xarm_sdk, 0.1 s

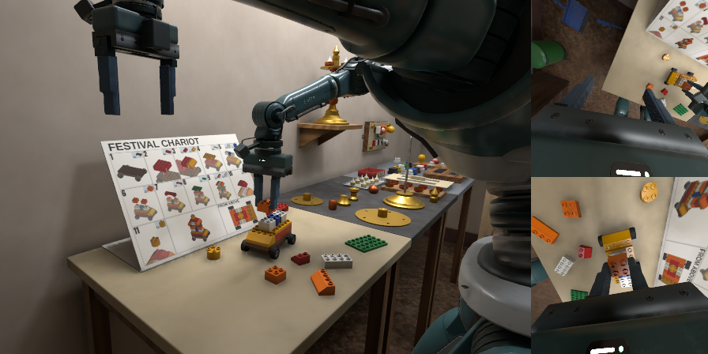R 446 10 124, 0 0 -100, 98 18 0, 30. L 423 332 344, 1 0 -100, 19 -98 0, 88. Base. Camera -24 586 346, 62 -76 -21, -77 -64 3
right.set_servo_cartesian([445.6, 9.6, 124.4, -180.0, -0.2, 100.3])
right.set_gripper_position(234)
left.set_servo_cartesian([423.1, 331.8, 344.3, 180.0, -0.5, 11.1])
left.set_gripper_position(683)
base.move(0.0, 0.0, 0.0)

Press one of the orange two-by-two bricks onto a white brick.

right.set_servo_cartesian([446.0, 2.6, 114.4, -179.8, 0.0, 100.4])
right.set_gripper_position(4)
left.set_servo_cartesian([423.1, 332.1, 344.2, 179.9, -0.6, 11.1])
base.move(0.2, 0.0, 0.0)
